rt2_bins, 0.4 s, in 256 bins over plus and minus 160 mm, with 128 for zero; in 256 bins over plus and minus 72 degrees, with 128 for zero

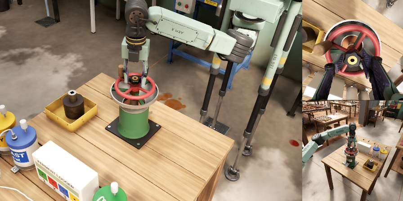R 792 -170 250, -1 1 -100, -48 88 1, 47. Base. Camera 1479 342 902, -63 -41 -66, -58 81 6

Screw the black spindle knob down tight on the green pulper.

0 128 128 128 128 127 213 156 128 128 128
